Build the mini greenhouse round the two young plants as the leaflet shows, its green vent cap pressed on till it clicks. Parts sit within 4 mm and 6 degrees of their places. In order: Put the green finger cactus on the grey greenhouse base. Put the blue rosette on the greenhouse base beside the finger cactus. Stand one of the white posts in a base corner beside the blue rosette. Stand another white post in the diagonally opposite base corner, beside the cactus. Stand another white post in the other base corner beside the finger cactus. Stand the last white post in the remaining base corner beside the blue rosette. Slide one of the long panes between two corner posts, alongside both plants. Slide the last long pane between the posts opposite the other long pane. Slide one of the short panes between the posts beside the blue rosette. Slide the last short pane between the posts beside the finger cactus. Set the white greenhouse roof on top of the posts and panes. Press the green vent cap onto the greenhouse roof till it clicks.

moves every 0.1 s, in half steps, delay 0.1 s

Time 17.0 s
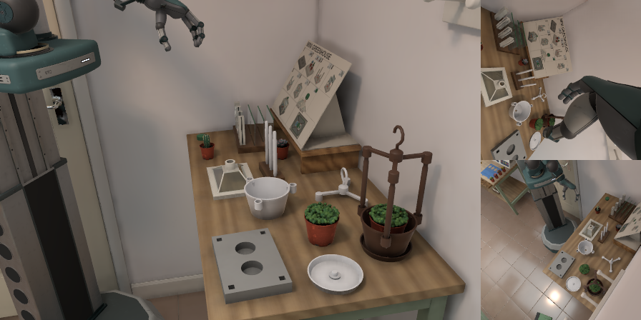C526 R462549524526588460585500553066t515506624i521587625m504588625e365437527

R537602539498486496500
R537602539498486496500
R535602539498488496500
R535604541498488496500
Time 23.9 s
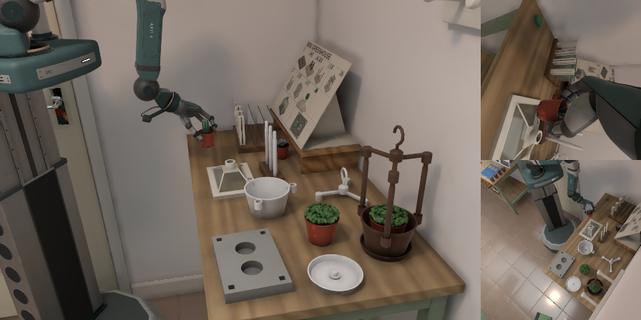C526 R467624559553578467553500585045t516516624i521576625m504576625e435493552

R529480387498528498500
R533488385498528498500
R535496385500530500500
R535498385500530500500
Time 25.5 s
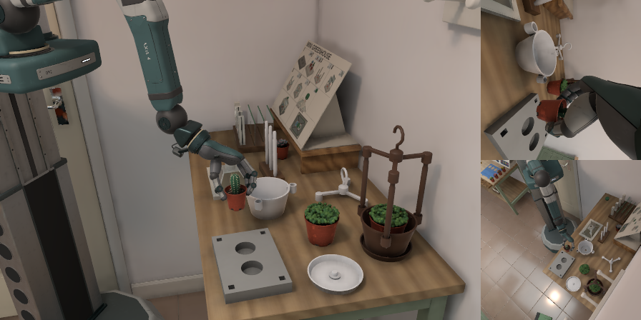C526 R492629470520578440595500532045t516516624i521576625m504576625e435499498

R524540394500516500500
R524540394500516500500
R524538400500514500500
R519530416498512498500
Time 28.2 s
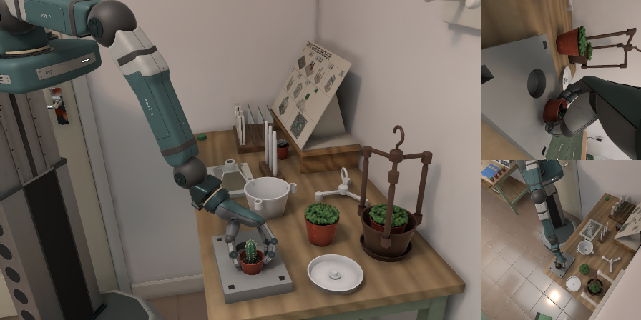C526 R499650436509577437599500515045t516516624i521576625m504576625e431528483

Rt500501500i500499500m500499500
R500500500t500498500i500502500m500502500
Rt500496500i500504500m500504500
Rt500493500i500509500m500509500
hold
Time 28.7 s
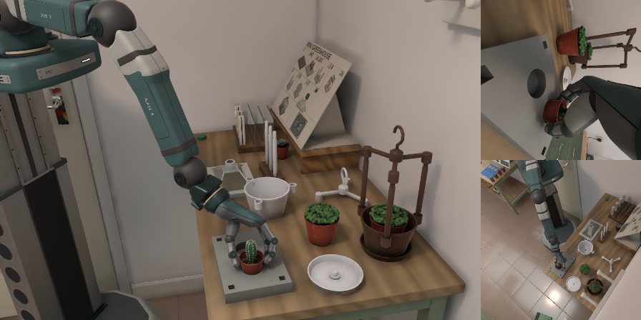C526 R499650436510577437599500515050t516513624i521578625m504579626e431528483

Rt500497500i500504500m500504500
hold
hold
hold
R497478516500498500500
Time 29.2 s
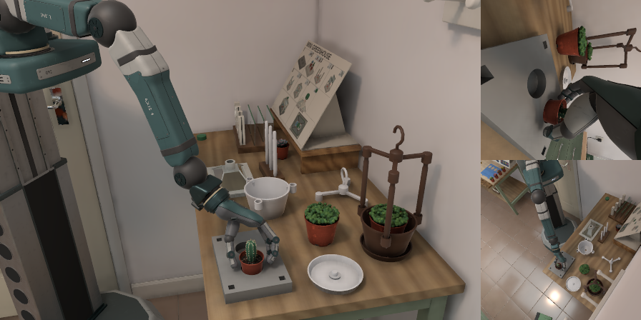C526 R499650436510577437599500515063t515508624i521585626m504585626e431528483

R495456535500496500500i500501500m500501500
R492440553500492500500
R491440565500490500500
R491446583500488500500
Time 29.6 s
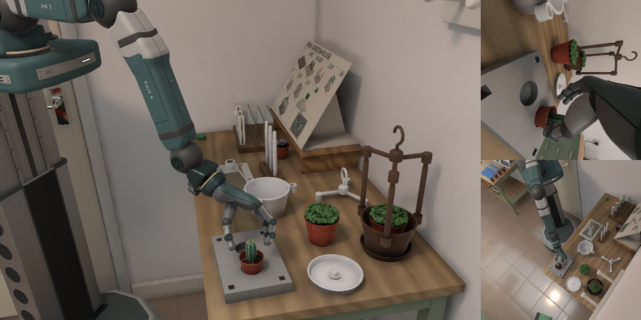C526 R498641444512577438598500519063t515508624i521586626m504586626e433519485

R492456597500484502500
R492462605500482502500
R493462609500482500500
R493462609502482500500
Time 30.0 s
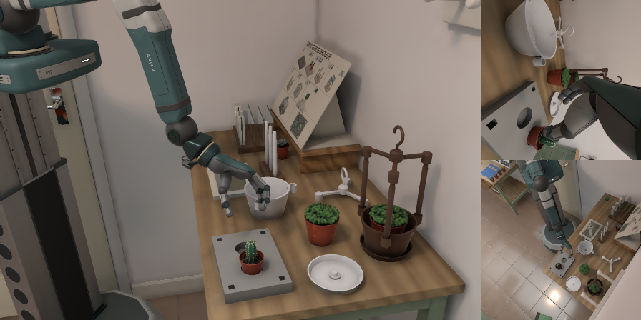C526 R497631464519577439595500530063t515508624i521586626m504586626e435505493

R493462609502480500500
R493464609500480500500
R493464611500478500500
R493462611500478500500
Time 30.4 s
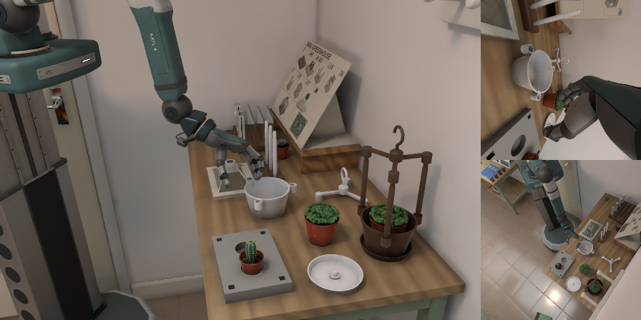C526 R495624486527577443590500543063t515508624i521586626m504586626e437496505

R495462611500478502500
R495462609502478502500
R494464605502478500500
R493470589500482500500
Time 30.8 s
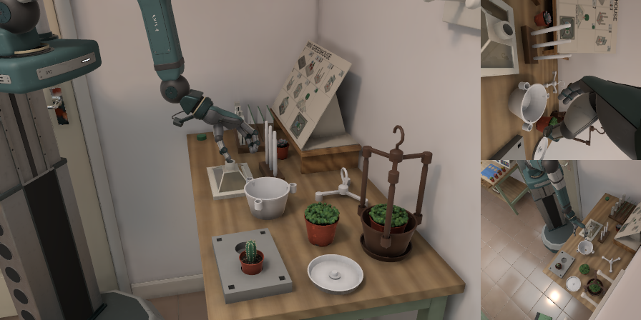C526 R494616509535577448583500556063t515508624i521586626m504586626e436487518

R495478567500486500500
R497488538
hold
R502500502500500500500
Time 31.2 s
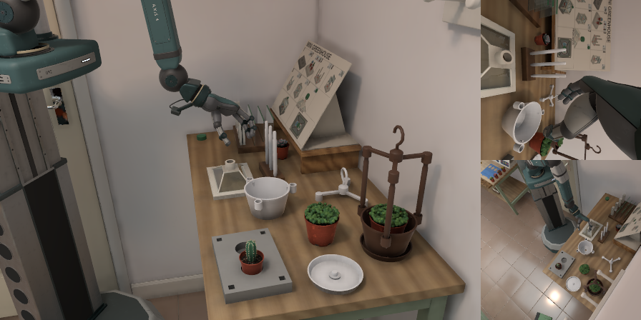C526 R493612520540577451578500563063t515508624i521586626m504586626e434482526

R502500500
hold
hold
B503500500
B512500500
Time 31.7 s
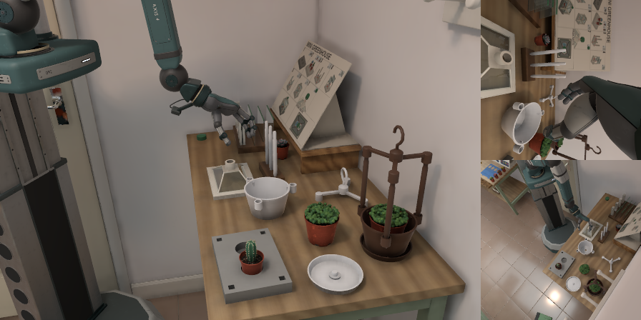C526 R493612520540577451577500563063t515508624i521586626m504586626e434482526

B526500500
B540500500
B551500500
B559500500
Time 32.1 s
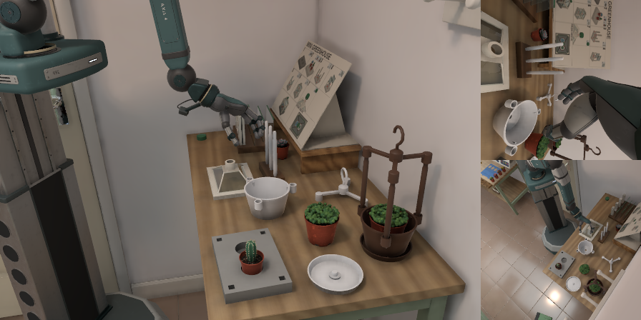C526 R502611517540577451577500563063t515508624i521586626m504586626e443482522

B564500500
B565500500
B564500500
B559500500
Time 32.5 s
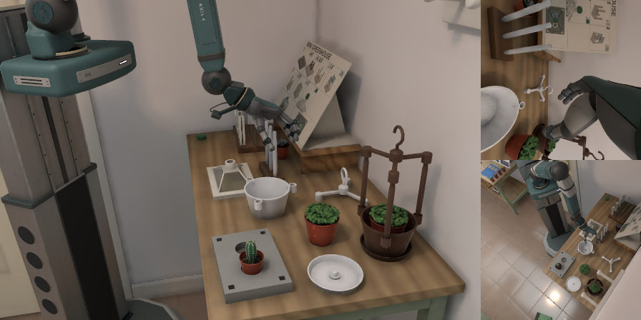C526 R529612506540577451577500563063t515508624i521586626m504586626e472482510

B551500500
B540500500
B527500500
B513500500
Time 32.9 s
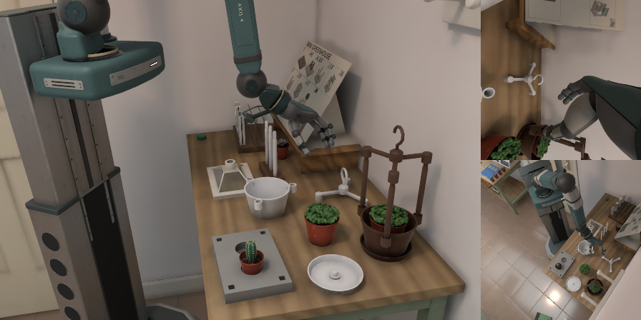C526 R546612498540578451577500563063t515508624i521586626m504586626e486482504

hold
hold
hold
hold
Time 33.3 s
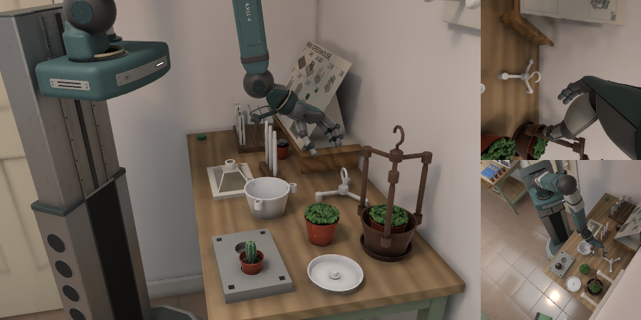C526 R548612497540577451577500563063t515508624i521586626m504586626e489482503

R498502526500494500500
R493500559500488500500
R489498589500480500500
R490498605500476500500
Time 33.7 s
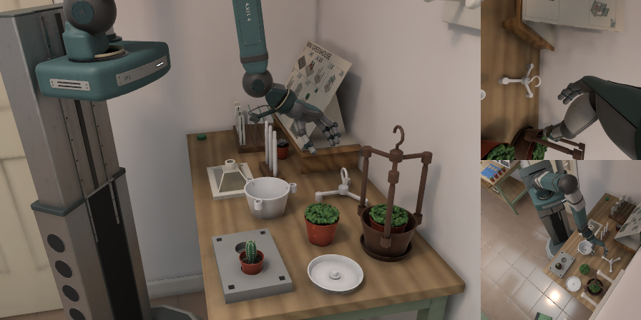C526 R548612503542578453575500566063t515508624i521586626m504586626e489482506

R487500613500474498500
R483500616500474498500
R475502616500474500500
R471500615500474500500
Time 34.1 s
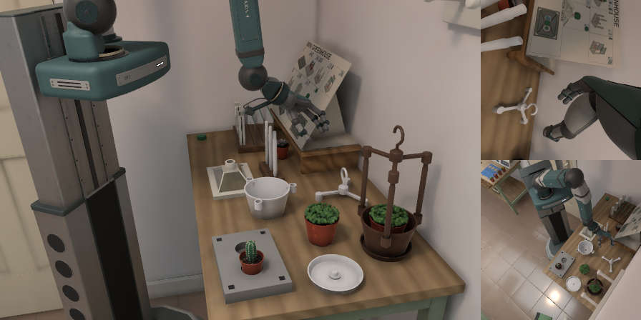C526 R546612525550577460562500578063t515508624i521586626m504586626e487482518

R463500613500474500500
R458500610502474500500
R452500608502474500500
R448500606500474500500
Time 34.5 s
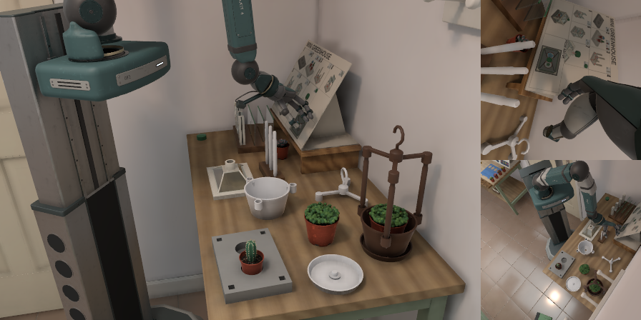C526 R539612548557577469547500588063t515508624i521586626m504586626e484482531

R448500606500474500500
R446502607502474500500
R446510605502476500500
R448522600500476500500
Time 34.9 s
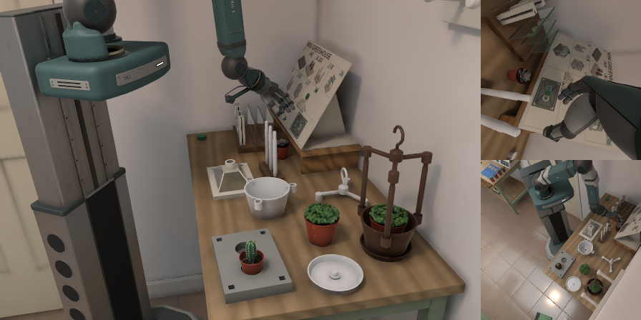C526 R528612572562576482528500596063t515508624i521586626m504586626e476483546

R457548586500478500500
R463572569500484498500
R475594544502490498500
R486604523500494500500
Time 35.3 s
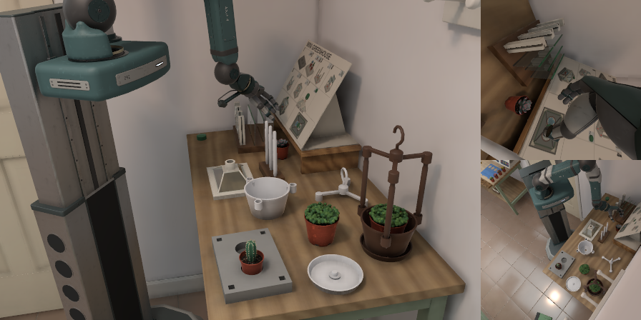C526 R520621587564576489516500599063t515508624i521586626m504586626e474491555

R493592509500498500500
R496568504
R496536502
hold
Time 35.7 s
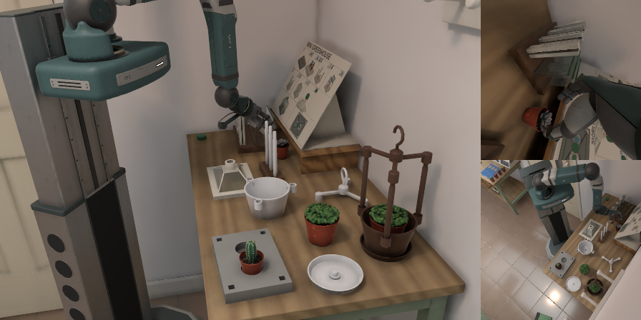C526 R519639590565576491513500599063t515508624i521586626m504586626e477509560

R498500500
hold
R500500500
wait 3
R512514497500500498500
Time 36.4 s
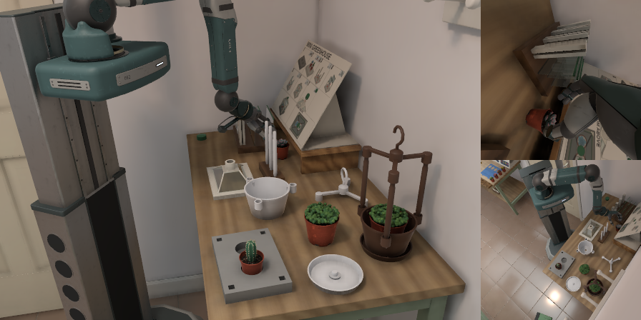C526 R519641590565576491513500599063t515508624i521586626m504586626e477511560

R524528496500502496500
R530536494
R530536496500502498500
R528534496500502498500
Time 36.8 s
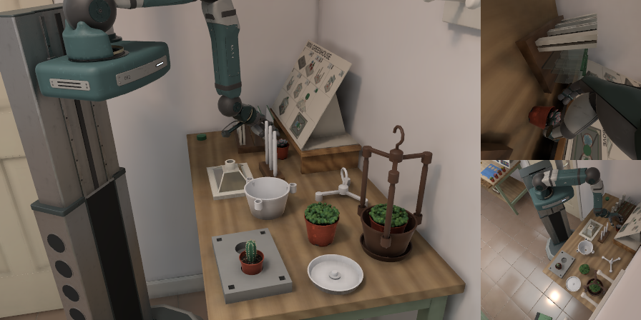C526 R523646590566575490514500599063t515508624i521586626m504586626e478516559

R526530494500502498500
R516518495500502498500
R506506498
R500500500
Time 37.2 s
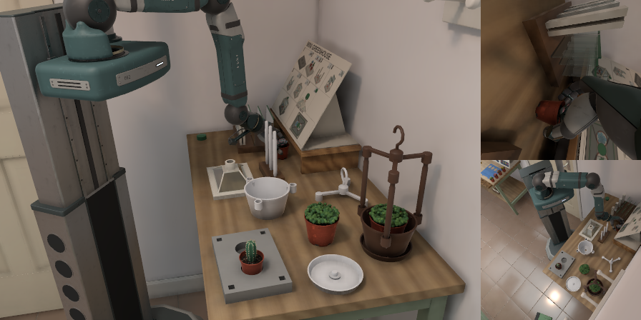C526 R528652589567574489516500599063t515508624i521586626m504586626e480523557

Rt500505500i500496500m500495500
hold
Rt500505500i500495500m500495500
Rt500504500i500495500m500495500
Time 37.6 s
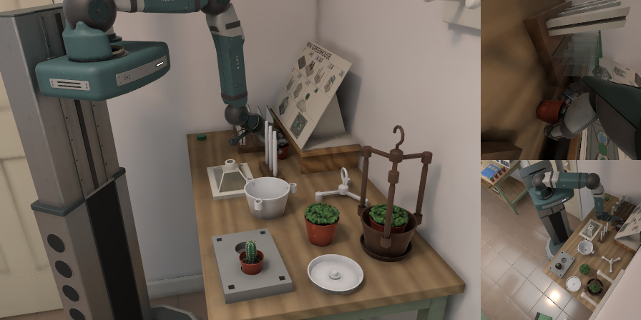C526 R528652589567574489516500599056t516512624i521582626m504582626e480523557

Rt500504500i500495500m500495500
Rt499504500i500495500m500495500
Rt499499500i500495500m500498500
Rt499500500i500499500
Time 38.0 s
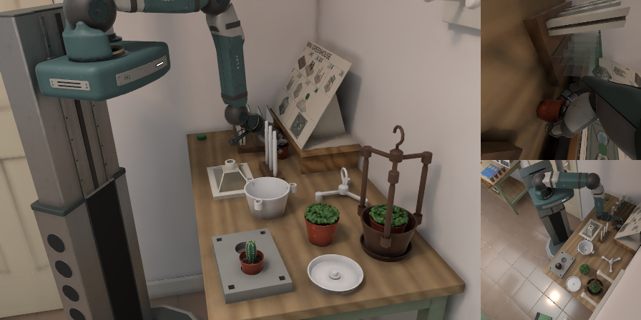C526 R528652589567574489516500599048t515515624i521577626m504577626e480523557

Rt500505499i500498499m500498499
Rt501510499i500496499m500497499
Rt501512499i500494499m500496499
hold
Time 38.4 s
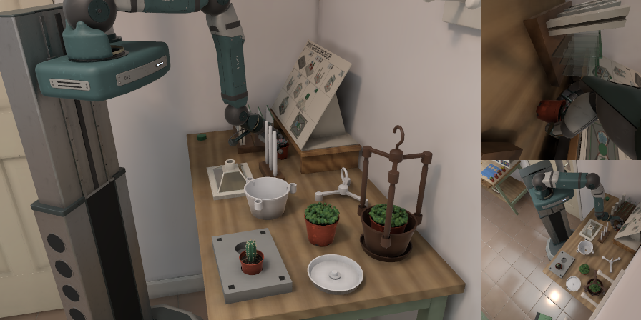C526 R528652589567574489516500599046t515515624i521576625m504576625e480523557

Ri499493499m500495499
hold
hold
R486492495
R473480490500498500500
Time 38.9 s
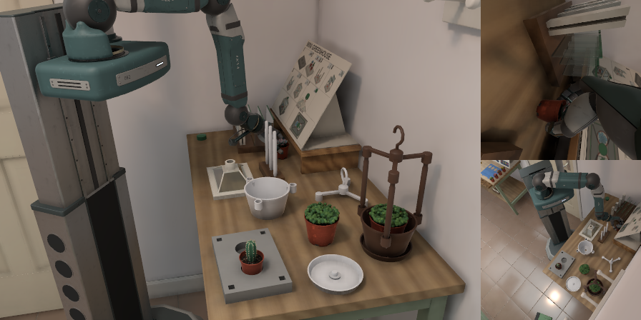C526 R528652589567574489516500599045t515515624i521576625m504576625e480523557

R465460491
R467442493500496500500
R476424496
R486410499
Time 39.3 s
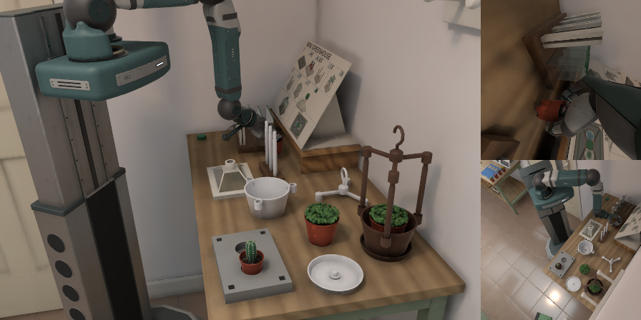C526 R521644587567574490514500599045t516515624i521576625m504576625e479515558

R509400511
R530398522
R547402530
R554412530500502500500
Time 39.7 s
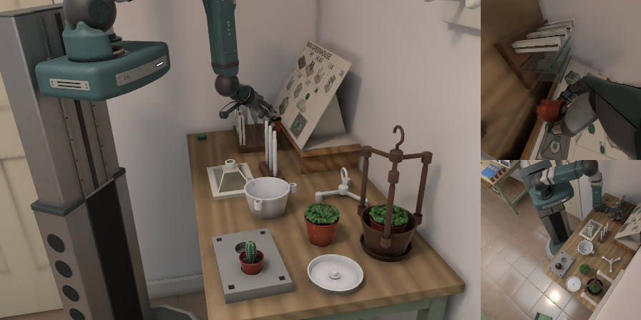C526 R522625590567574491513500599045t516515624i521576625m504576625e476496556

R551430508500506500500
R542448477500508500500
R529468438500514500500
R521484406500518500500
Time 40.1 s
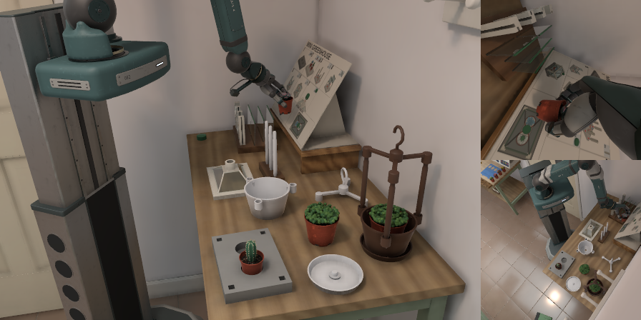C526 R532610591567574488517500599045t516515624i521576625m504576625e474484551

R515496388500520500500
R515498384500522498500
R513500383500522498500
R513500381500524500500
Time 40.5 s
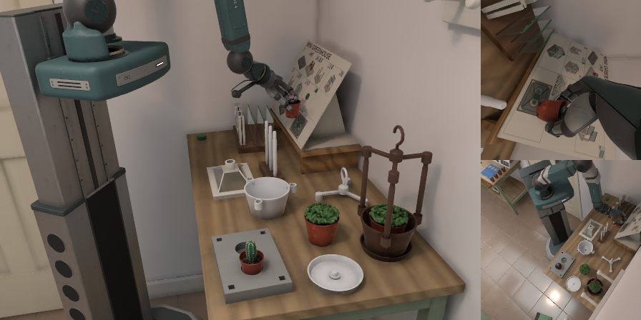C526 R535608570565574480530500595045t516515624i521576625m504576625e478481542

R513500381500524500500
R515500380498524500500
R515500380498524500500
R513500381500526500500
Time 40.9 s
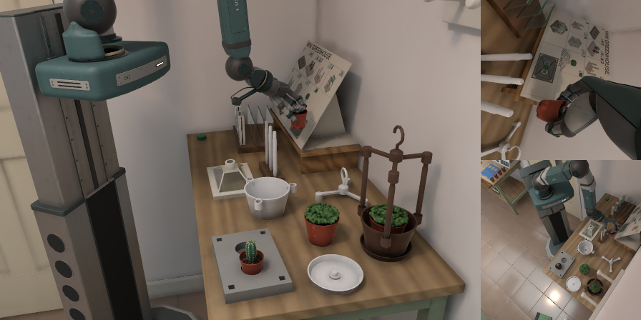C526 R538608546560574469545500589045t516515624i521576625m504576625e482479530

R513498381500526500500t499511498
R513500381500526500500
R511502381500526500500
R505506381500526500500
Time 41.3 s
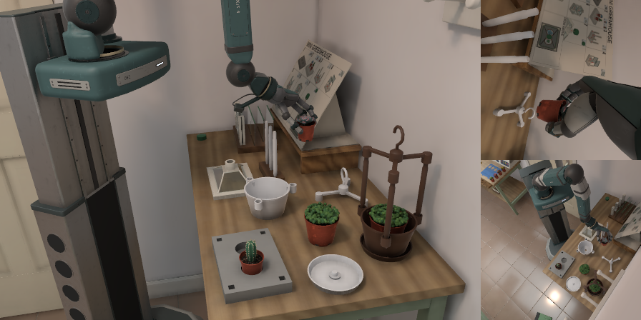C526 R540608520553574458563500578045t515515624i521575625m504576625e486479514

R493512382498526500500
R479520385498526500500
R462532395500524500500
R446542404500522500500
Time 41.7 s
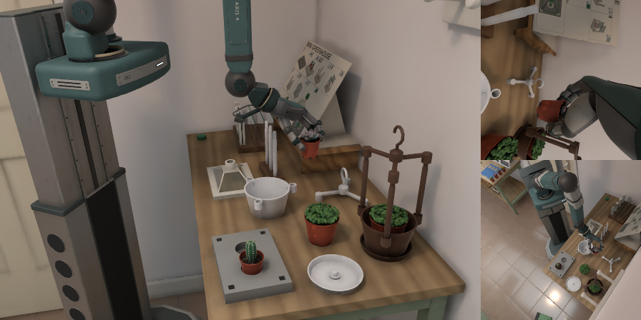C526 R538610499545574450574500567045t515515624i521575625m504576625e488481504

R435548415500522500500
R428552423500520500500
R424554428498520500500t501511499m500496499
R424554428498522500500
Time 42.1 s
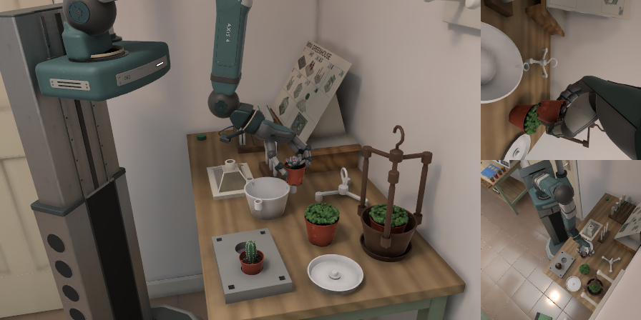C526 R526620481537574444584500554045t515515624i521575625m504576625e492490492

R424554428500524500500
R424554428500524500500
R424554428500526500500
R426554432500526500500
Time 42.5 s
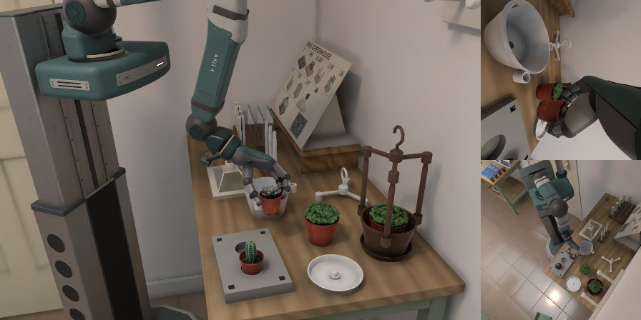C526 R510631467527574438592500540045t515515624i521575625m504576625e493505478

R439544443498522500500
R455532457498516500500
R476516476500510500500
R491506491
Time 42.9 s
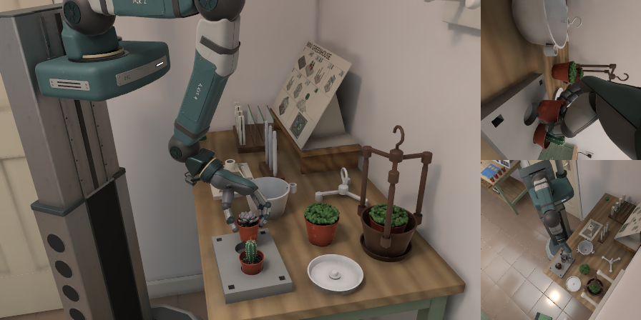C526 R497641455517574435597500525045t515515624i521575625m504576625e489517465

hold
hold
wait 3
R498510498
R498520496
